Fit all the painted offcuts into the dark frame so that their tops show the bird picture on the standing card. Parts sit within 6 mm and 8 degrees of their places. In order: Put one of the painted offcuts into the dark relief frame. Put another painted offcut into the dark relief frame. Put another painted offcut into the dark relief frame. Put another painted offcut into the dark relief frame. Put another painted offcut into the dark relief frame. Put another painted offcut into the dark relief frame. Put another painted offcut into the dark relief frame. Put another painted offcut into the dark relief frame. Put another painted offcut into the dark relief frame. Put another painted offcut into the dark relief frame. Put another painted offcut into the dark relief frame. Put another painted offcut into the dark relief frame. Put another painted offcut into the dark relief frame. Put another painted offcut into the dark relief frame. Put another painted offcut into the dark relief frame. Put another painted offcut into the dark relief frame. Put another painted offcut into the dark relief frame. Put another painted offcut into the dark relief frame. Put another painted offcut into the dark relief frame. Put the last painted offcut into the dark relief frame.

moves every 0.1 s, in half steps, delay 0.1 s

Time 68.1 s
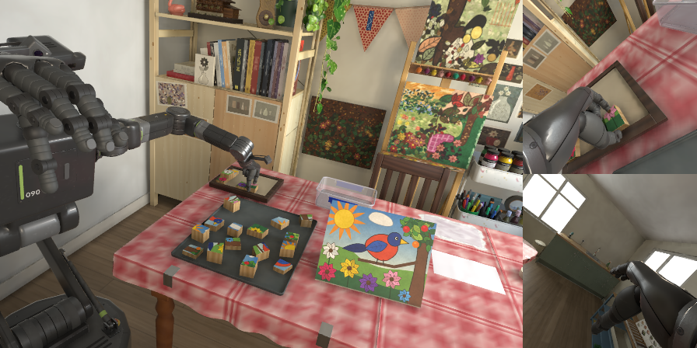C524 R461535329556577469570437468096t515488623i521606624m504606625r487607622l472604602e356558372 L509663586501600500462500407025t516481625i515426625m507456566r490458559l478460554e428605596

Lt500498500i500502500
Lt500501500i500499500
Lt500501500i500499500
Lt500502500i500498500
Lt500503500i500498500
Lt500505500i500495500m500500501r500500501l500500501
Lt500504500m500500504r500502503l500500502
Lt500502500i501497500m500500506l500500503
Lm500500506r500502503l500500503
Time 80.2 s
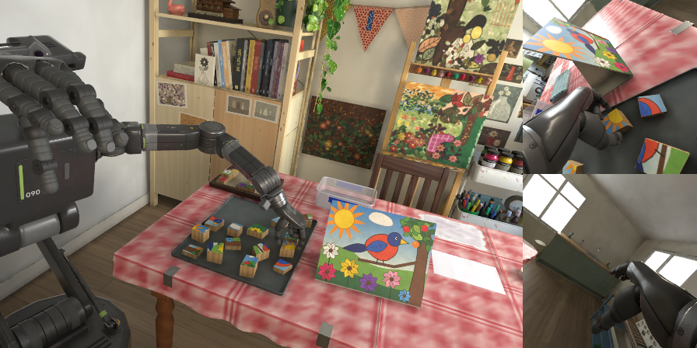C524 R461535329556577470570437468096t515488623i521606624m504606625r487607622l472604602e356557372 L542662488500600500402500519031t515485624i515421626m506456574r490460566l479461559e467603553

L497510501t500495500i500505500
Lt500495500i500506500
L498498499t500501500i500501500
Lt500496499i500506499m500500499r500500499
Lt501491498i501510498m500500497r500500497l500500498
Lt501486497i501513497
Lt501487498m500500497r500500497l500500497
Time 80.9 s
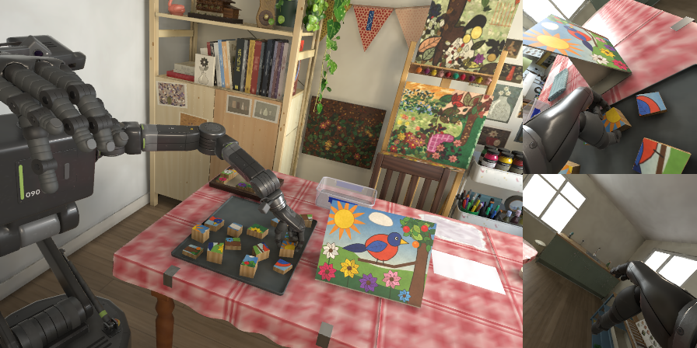C524 R461535329556577469570437468096t515488623i521606624m504606625r487607622l472604602e356557372 L542664488500600500402500519024t515480624i515427625m506456573r490460565l479461558e467604553

Lt501487498i502513498m500500497r500500497
L497488501m500500497l501499498
L497474501m500500497r500500497l501499498
L496450503498500499500i501513497m500500497r500500497l500499498
L495422506e496472509
L488414525m500500497r500499497l500500498
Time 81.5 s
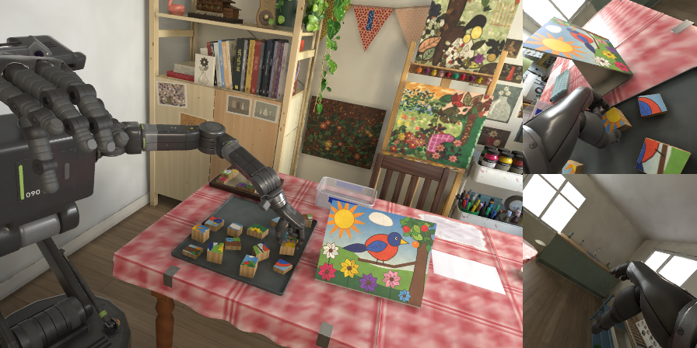C524 R461535329556577469570437468096t515488623i521606624m504606625r487607622l472604602e356557372 L542661488500600500402500519023t515480624i516427626m506456568r491460560l479460554e467603554

L479428550500502500500
L467458584m500500497l500499498
L459478615500504500500
L450492638m500499498r499499499
L447496645500504500500
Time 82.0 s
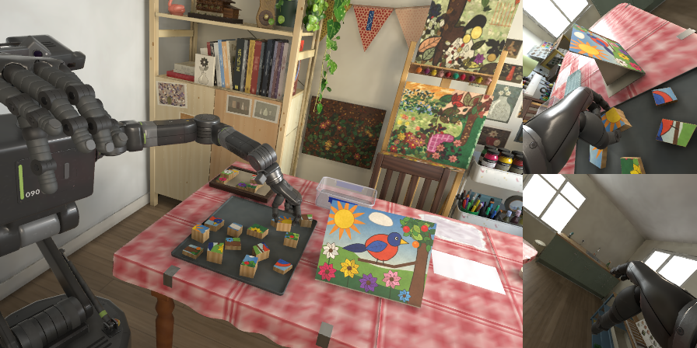C524 R461535329556577470570437468096t515488623i521606624m504606625r487607622l472604602e356557372 L537647502500600500402500520023t515480624i515428625m506456564r491459557l478459552e460600567

L444498646501504503500
L445498649501504503500r500498499l500500499
L445498649499504502500
L445498649500504500500e400524572
L444498646500504500500e399528559
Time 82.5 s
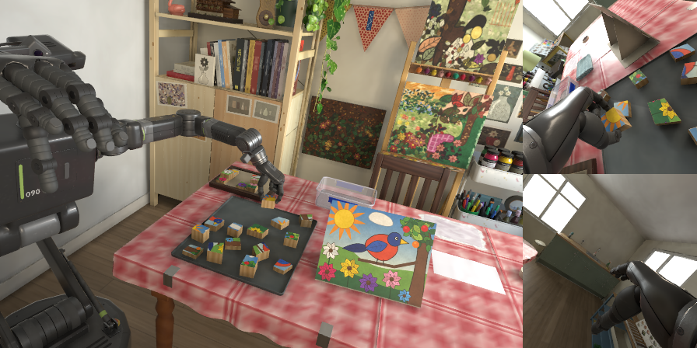C524 R461535329556577470570437468096t515488623i521606624m504606625r487607622l472604602e356557372 L524648537500600500403500523024t515480624i515428625m506455563r490457556l478458551e438604590

L444498646500504500500e405530546
L446498647500504500500e407524538
L444498651502504501500e413526530
L445496649502504501500
L445496649500504500500
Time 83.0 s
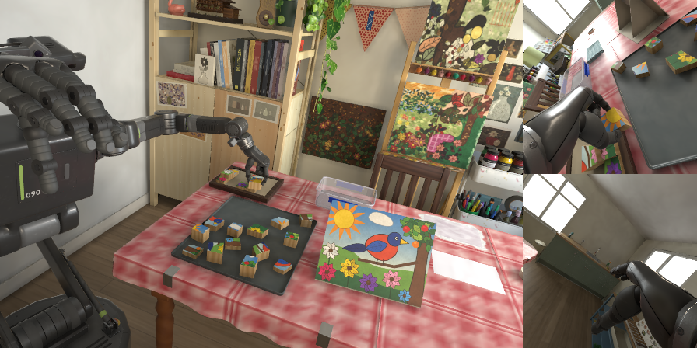C524 R461535329556577470570437468096t515488623i521606624m504606625r487607622l472604602e357558372 L512648572500600500403500526024t515480624i515428625m506455563r490457556l478458551e414610601

L444498651500504500500
L444498651500504500500e457518506
L446500647502504501500e472518502
L448506643502504501500
L452520630502504501500
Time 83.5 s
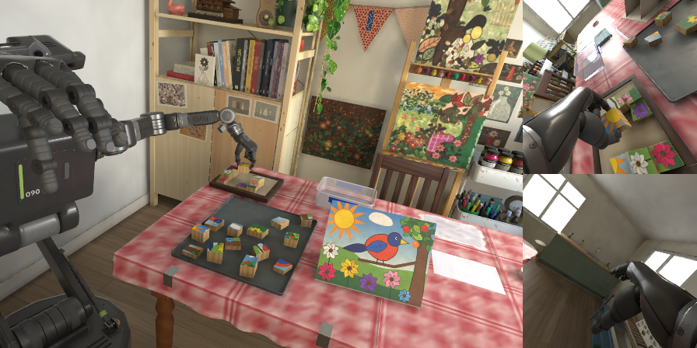C524 R461535329556577469570437468096t515488623i521606624m504606625r487607622l472604602e356558372 L499648606500600499404501529024t515480624i515428625m506455563r490457556l478458551e402614604

L460536605
L472542573
L483534541
L492518516
L496506505
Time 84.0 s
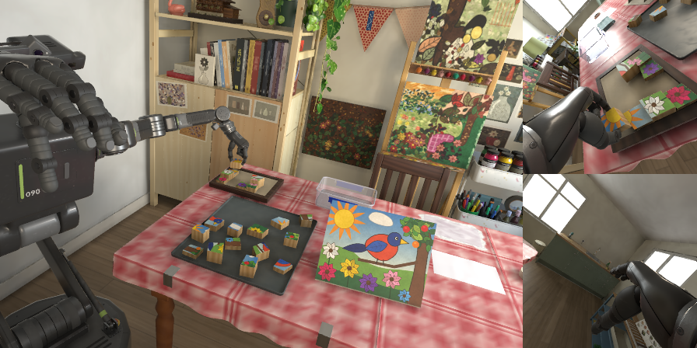C524 R461534329556577469570436468096t515488623i521606624m504606625r487607622l472604602e356558372 L491655629500600499405500531024t515480624i515428625m506455563r490457556l478458551e401617604

Lt500486498
hold
hold
hold
hold
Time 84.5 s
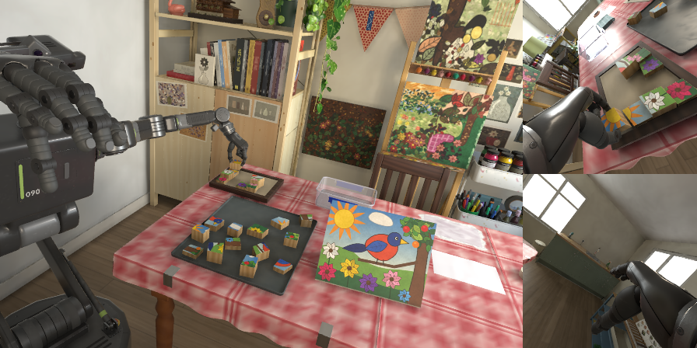C524 R461535329556577469570437468096t515488623i521606624m504606625r487607622l472604602e356558372 L490657630500600500405500531024t515480625i515428625m506455563r490457556l478458551e401617603

hold
L498498499
L499500497502502501500
L497506496
L497512496
L497510496
L497506496
L497504496
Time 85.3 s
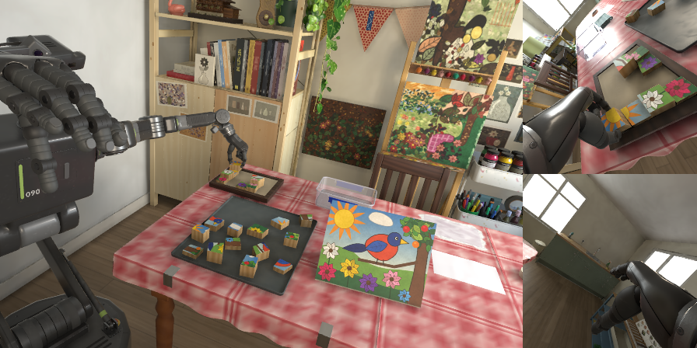C524 R461535329556577469570437468096t515488623i521606624m504606625r487607622l472604602e356558372 L490659629499600501405499532024t515480625i515428625m506455563r490457556l478458551e401618603

L497506496
L497506496
L498506499
L498502499
hold
